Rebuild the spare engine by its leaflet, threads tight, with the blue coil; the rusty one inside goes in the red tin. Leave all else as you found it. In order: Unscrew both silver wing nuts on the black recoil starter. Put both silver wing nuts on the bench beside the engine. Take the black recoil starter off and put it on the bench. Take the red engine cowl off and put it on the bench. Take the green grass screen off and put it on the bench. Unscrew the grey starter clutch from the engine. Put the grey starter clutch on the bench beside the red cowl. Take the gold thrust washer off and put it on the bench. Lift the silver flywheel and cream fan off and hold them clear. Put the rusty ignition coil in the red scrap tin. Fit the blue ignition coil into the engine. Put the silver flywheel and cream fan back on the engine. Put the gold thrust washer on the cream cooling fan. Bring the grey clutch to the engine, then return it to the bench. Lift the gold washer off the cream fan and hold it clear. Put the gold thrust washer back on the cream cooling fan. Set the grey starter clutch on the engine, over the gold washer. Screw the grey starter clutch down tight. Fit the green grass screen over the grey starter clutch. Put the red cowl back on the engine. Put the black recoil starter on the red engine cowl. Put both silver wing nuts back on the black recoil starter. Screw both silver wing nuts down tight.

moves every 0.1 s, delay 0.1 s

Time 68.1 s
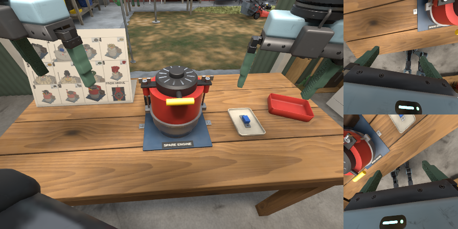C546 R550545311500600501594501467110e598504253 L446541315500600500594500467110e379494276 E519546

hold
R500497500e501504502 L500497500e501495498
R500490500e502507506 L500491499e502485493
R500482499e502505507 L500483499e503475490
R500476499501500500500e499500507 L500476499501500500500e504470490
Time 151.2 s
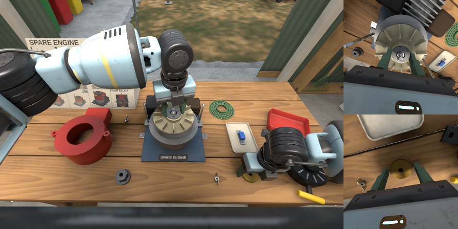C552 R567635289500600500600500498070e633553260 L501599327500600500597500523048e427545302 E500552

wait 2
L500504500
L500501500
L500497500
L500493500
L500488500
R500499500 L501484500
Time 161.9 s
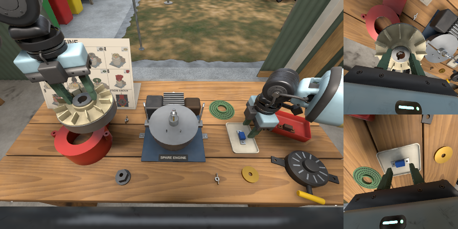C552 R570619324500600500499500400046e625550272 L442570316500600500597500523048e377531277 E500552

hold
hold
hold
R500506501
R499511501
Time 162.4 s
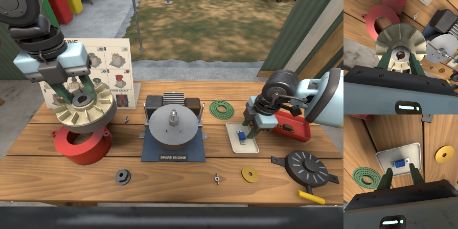C552 R570620324500600500499500400046e625550272 L442570316500600500597500523048e377531277 E500552

R498516501
R498518502
R499517501
R500514500
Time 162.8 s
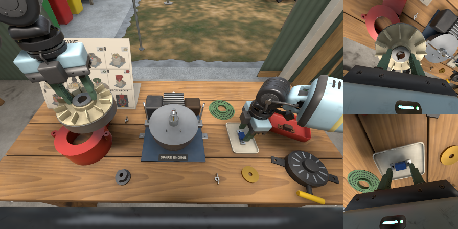C552 R570628325500600500499500400046e623554273 L442570316500600500597500523048e377531277 E500552

R500508499
R500504499
hold
hold
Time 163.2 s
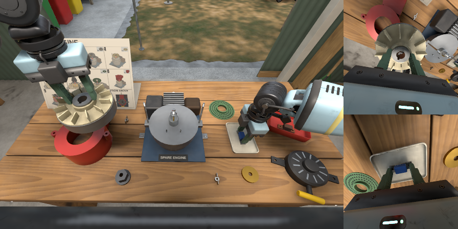C552 R570630325500600500499500400046e623555273 L442570316500600500597500523048e377531277 E500552

R500499500500499500473
hold
hold
hold
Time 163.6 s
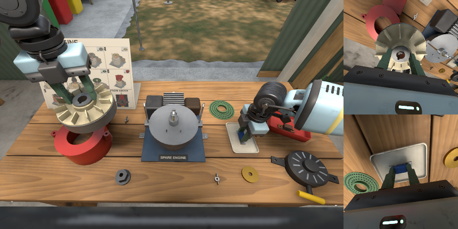C552 R570630325500600500500500400032e623555273 L442570316500600500597500523048e377531277 E500552

hold
hold
R500493500
R498484500500499500500
R491471499500495500500
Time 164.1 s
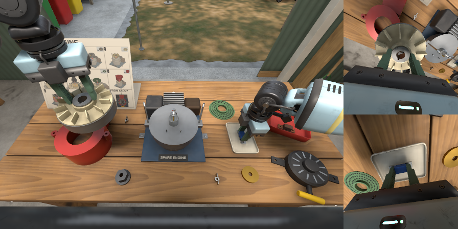C552 R569627325500600500500500400031e623554273 L442570316500600500597500523048e377531277 E500552

R483460498500490500500e497482507
R474452498500483500500e492478512
R467450497500479500500
R464449496500477500500
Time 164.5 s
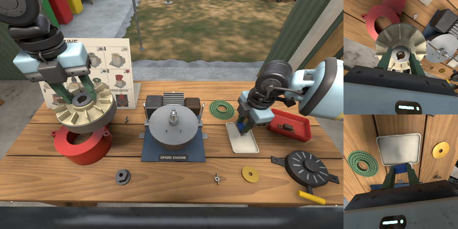C552 R559608324500600500523500403031e620545278 L442570316500600500597500523048e377531277 E500552

R464449496499476500500
R463448496499476500500
R462450496500476500500
R459457495500474500500e470477519
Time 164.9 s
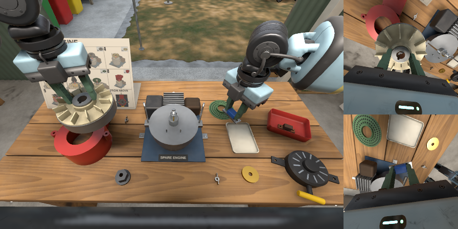C552 R543585322500600500556500417031e610536286 L442570316500600500597500523048e377531277 E500552

R454467495500471500500e465480520
R448483494500467501500e460490521
R443499493500463501500e456500521
R443511494500463500500e454505519
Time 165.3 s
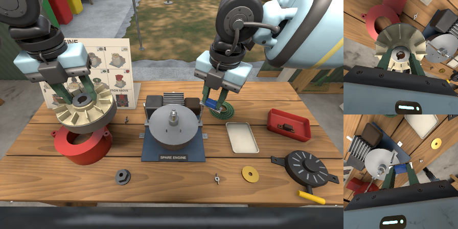C552 R520577320500600500589500454031e593531295 L442570316500600500597500523048e377531277 E500552

R447522494500466500500e454511516
R458533494500473501500e464517511
R471540496500481501500
R485536498500490501500
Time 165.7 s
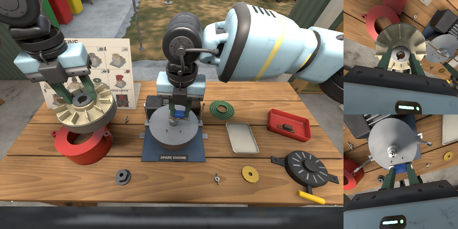C552 R503588318500600500600500491031e579536300 L442570316500600500597500523048e377531277 E500552

R494526499500496500500
R499514499
R500506499
hold
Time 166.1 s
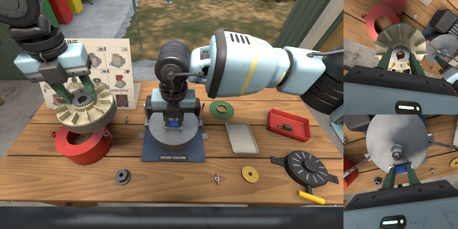C552 R500598317500600500600500498031e575543301 L442570316500600500597500523048e377531277 E500552

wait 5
R501499499
hold
R500499500
hold
